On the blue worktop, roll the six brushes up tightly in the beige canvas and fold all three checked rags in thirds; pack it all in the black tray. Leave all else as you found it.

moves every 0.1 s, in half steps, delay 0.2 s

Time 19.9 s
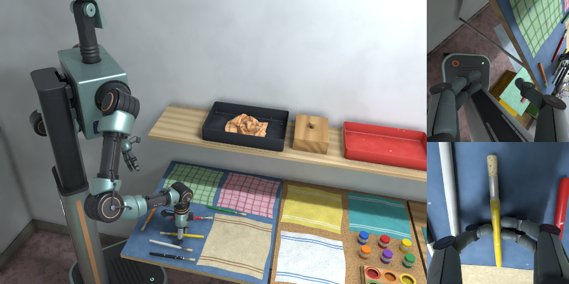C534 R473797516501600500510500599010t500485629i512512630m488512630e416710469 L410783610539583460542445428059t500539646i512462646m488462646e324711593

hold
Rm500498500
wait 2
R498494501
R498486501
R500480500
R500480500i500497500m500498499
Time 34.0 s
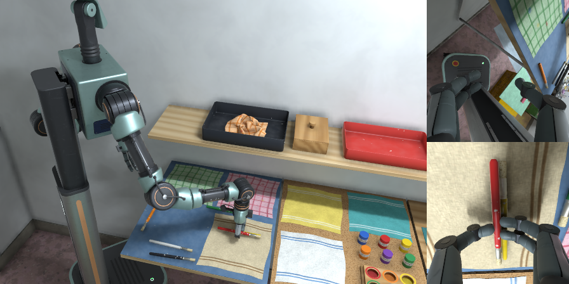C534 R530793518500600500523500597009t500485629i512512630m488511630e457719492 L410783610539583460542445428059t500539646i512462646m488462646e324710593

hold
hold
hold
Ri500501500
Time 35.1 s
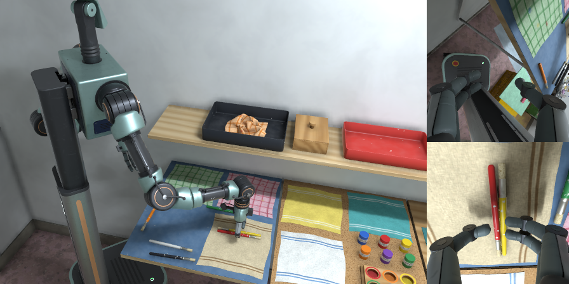C534 R530789518500600500523500597022t500480629i512519630m488519630e457718490 L410783610539583460542445428059t500539646i512462646m488462646e324710593

hold
R485486495t500502500m500499500
R467476487t500504499i500498499m500498499
R448478477500498500500t500501500i500499500m500499500
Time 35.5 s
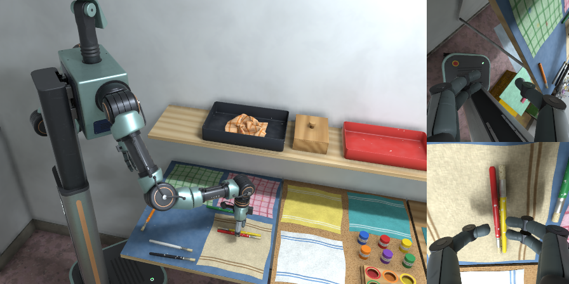C534 R529788518500600500523500597022t500480629i512519630m488519630e456717489 L410783610539583460542445428059t500539646i512462646m488462646e324711593

R434488474t500502499i500498499m500498499
R424494472500498500500t500499501i500499501m500500501
R417498469500498500500t500499501
R415498466500496500500i500500501
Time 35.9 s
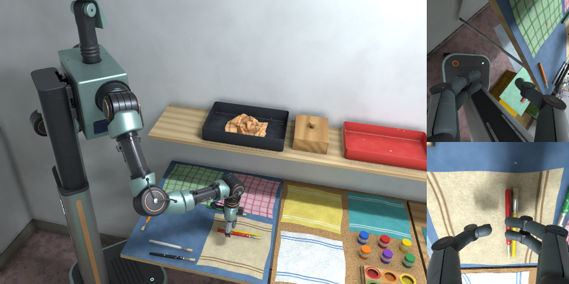C534 R516785512500600500522500598018t500482629i512518630m488518630e448711474 L410783610539583460542445428059t500539646i512462646m488462646e324711593

R418498467
R416500468
R419500468500498500500
R418500467500496500500
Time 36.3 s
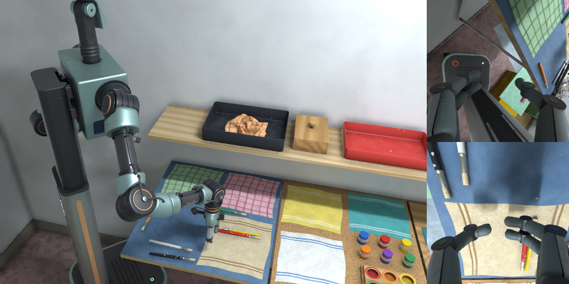C534 R498785505501600500520500598020t500481630i512518631m488518631e442695458 L410783610539583460542445428059t500539646i512462646m488462646e324711593

R418500467
R427498470
R434498474498498501500
R449502483499498503500
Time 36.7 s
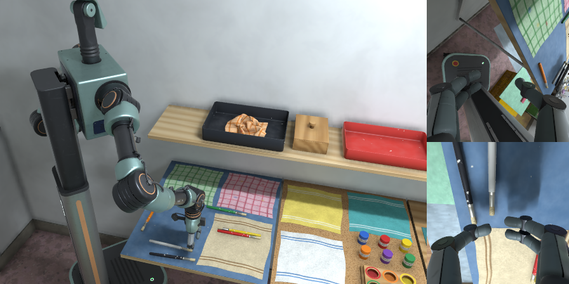C534 R481785497501600500519500598020t500481630i512518631m488518631e451671450 L410783610539583460542445428059t500539646i512462646m488462646e324711593

R471502494
hold
hold
hold
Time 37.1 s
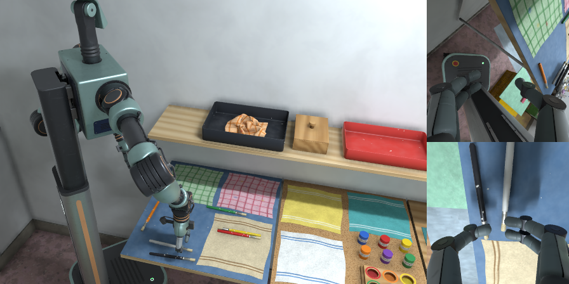C534 R474786495500600500518500598020t500481630i512518631m488518631e459663452 L410783610539583460542445428059t500539646i512462646m488462646e324711593

hold
hold
hold
R486500496496498500500
R473504490490498503500
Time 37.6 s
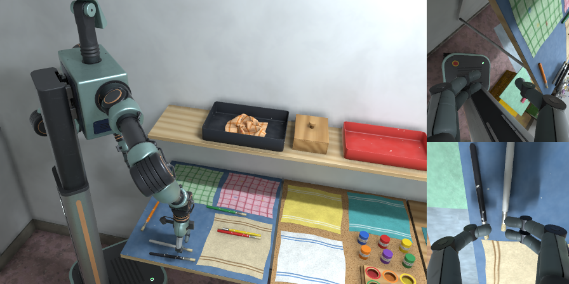C534 R474786495500600500518500598020t500481630i512518631m488518631e459663452 L410783610539583460542445428059t500539646i512462646m488462646e324710593

R470508488488498503500
R470508488488498503500
R469510490
R473516493
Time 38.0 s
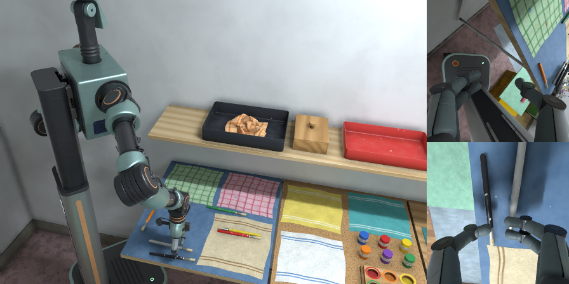C534 R468788492498600492516509598020t500481630i512518631m488518631e445672448 L410783610539583460542445428059t500539646i512462646m488462646e324711593

R477520492500500500500
R481522495506500499500
R487522498510500497500
R494522497512500497500
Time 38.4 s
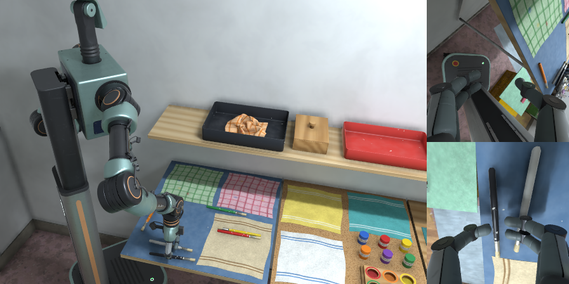C534 R463792490498600493516508598020t500481630i512518631m488518631e435677448 L410783610539583460542445428059t500539646i512462646m488462646e324711593

R497520499511500498500
R498518501506500499500
R499510503
hold
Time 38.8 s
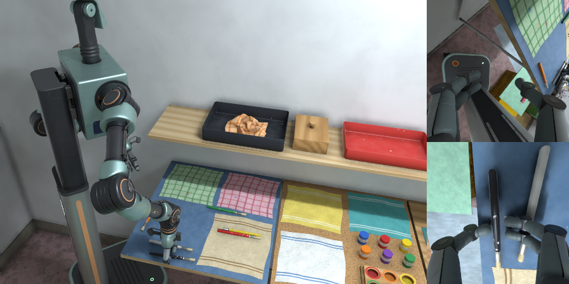C534 R462797490499600500516500599020t500481630i512518631m488518631e430679448 L410783610539583460542445428059t500539646i512462646m488462646e324710593

hold
Rt500504500i500496500m500496500
Rt500505500i500495500m500495500
hold
